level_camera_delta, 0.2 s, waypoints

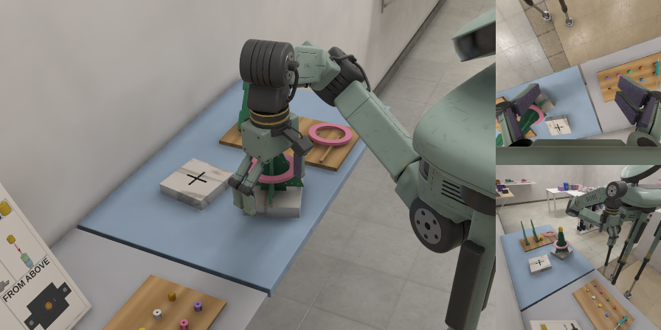R 6 655 866, 0 100 0, -73 0 -68, 120. Base. Camera 911, -3 57 82, 100 6 0

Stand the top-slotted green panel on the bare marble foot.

R500500500 B537462500
